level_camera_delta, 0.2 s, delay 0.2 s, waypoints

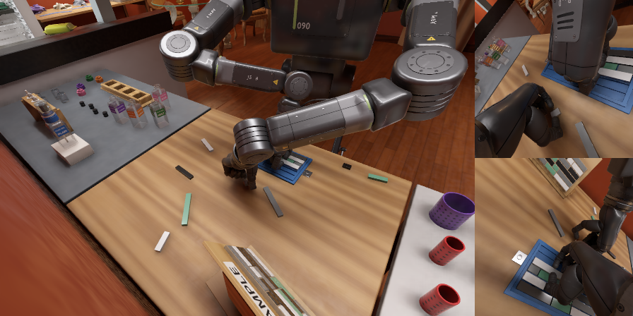R 104 479 498, 12 98 17, -62 21 -76, 3, tips 18 33 107, 19 58 108, 7 45 65, -10 42 58, -21 41 53. L -3 485 430, 5 99 -12, 38 -13 -92, 10, tips 17 -29 107, 17 -65 108, 6 -43 74, -10 -40 66, -21 -40 59. Base. Camera 490, -4 67 74, 100 6 0

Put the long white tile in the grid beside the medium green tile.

R500502497498500497497t500504498i500496498m500499500r500500500l501499501 L500504500500500500501t500500500i500500500m500500500r500500499l500500500 B499500500
